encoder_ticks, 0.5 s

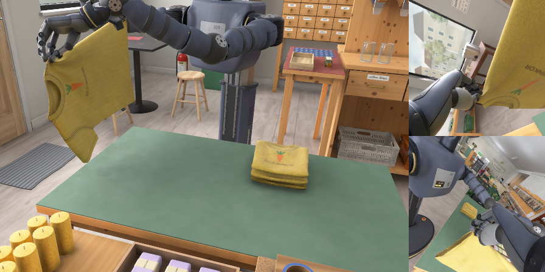R joints 82 43 -39 92 132 -103 -42, 425 -166 450, -10 24 -97, -36 90 26, 0, tips 15 51 120, 27 51 124, 3 56 126, -13 50 122, -27 52 109. L joints 83 1 -40 46 56 -59 -44, 779 -23 377, 54 -3 -84, -35 90 -26, 0, tips 12 -48 121, 22 -53 125, 3 -57 126, -13 -50 122, -27 -51 109. Torso joints 696. Base. Camera 1229 832 583, -72 -55 -43, -62 78 3
2976,2534,1599,3096,3548,877,1566,0,15,51,120,27,51,124,3,56,126,-13,50,122,-27,52,109,2990,2054,1594,2574,2685,1373,1543,0,12,-48,121,22,-53,125,3,-57,126,-13,-50,122,-27,-51,109,696,0,0,2048

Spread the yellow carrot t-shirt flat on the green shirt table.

2977,2535,1600,3093,3548,873,1565,0,19,73,107,20,38,118,4,45,121,-13,50,122,-27,51,109,2993,2049,1590,2568,2676,1379,1549,0,19,-72,107,19,-37,117,5,-46,120,-13,-51,122,-27,-51,109,696,0,0,2048
